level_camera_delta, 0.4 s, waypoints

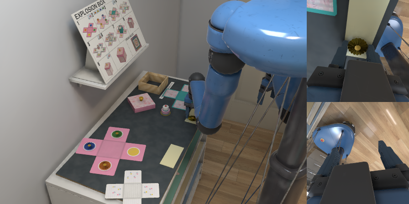R 608 915 1330, 0 100 0, 84 0 54, 94. L 216 984 1262, 0 100 0, 93 0 -38, 47. Base. Camera 1881, 1 58 82, 100 -1 0

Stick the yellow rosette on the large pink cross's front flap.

R500500500 L492482493500501499499 B500500500
